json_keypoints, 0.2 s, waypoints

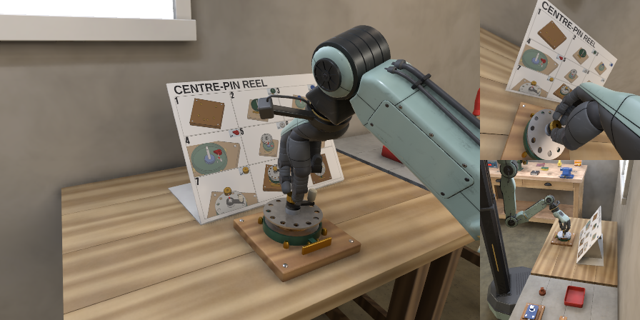R 446 -102 104, 0 0 -100, 68 -73 0, 16, tips 19 38 149, 31 73 150, 8 74 150, -13 49 80. Base. Camera 198 364 365, 58 -72 -37, -77 -63 1
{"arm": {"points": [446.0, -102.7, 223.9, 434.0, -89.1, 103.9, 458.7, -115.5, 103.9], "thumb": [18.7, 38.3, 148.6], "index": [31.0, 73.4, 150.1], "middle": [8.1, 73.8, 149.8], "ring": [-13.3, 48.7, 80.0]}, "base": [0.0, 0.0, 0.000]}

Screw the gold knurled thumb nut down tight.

{"arm": {"points": [446.4, -103.0, 223.3, 441.7, -93.3, 103.3, 452.0, -111.8, 103.3], "thumb": [21.2, 41.4, 148.0], "index": [30.4, 72.2, 149.5], "middle": [9.0, 71.6, 149.7], "ring": [-13.3, 48.5, 79.2]}}
